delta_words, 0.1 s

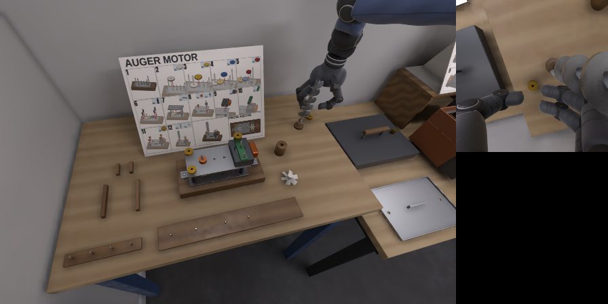R 344 533 620, 0 100 -1, -99 1 11, 26, tips 0 -25 158, 15 24 160, -15 24 160. Base. Camera 588, 3 80 60, 100 -4 0

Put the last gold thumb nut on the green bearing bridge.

R right 1 down 12 near 2 tipaway 0 close 1t500500500i500500500m500501500 B500500500
